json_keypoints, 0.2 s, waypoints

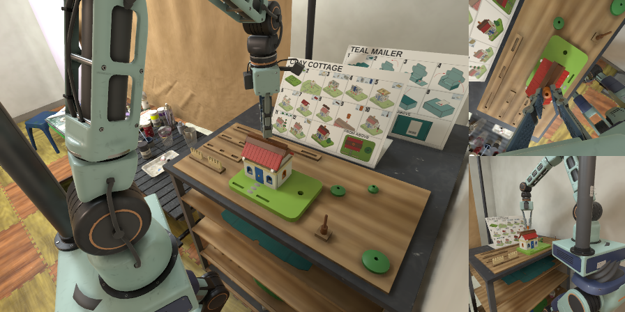R 440 188 204, 0 0 -100, -38 -92 0, 19. Base. Camera 113 -353 598, 30 74 -61, 89 -45 -11
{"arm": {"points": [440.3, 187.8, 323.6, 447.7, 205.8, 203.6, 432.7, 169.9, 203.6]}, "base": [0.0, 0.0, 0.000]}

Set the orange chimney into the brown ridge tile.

{"arm": {"points": [440.3, 187.7, 315.6, 444.1, 197.2, 195.6, 436.3, 178.5, 195.6]}}
